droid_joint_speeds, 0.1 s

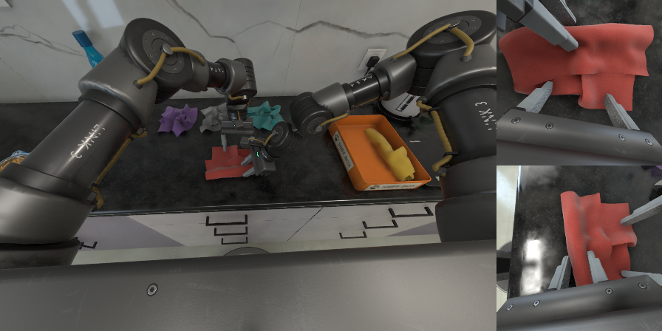R joints 102 20 -122 121 -28 -13 81, 440 -13 25, 11 53 -84, 97 13 21, 32. L joints 103 -15 -139 57 -55 56 -23, 541 12 17, -34 3 -94, 15 99 -3, 97. Torso joints 687. Base. Head -3 56. Camera 119 -4 521, 56 -3 -83, -5 -100 0

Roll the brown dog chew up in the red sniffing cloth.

[0.00, -0.01, 0.00, 0.00, 0.00, 0.00, 0.01, 0.71, 0.00, 0.05, 0.01, 0.01, 0.08, -0.02, -0.11, 0.12, 0.000, 0.000, 0.000, 0.00, 0.00, 0.00]
